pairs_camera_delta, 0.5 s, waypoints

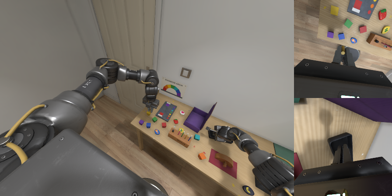R 561 297 815, 26 34 91, 18 -94 30, 5. L 27 95 752, 0 71 70, 87 35 -35, 12. Base. Camera 828, 0 -71 -70

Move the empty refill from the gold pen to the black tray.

R: position x=+0 y=+10 z=+13 rotation rx=+0.0 ry=+0.6 rz=+0.4 grip=+12 | L: position x=+0 y=+0 z=+0 rotation rx=+0.0 ry=+0.3 rz=+0.1 grip=-5
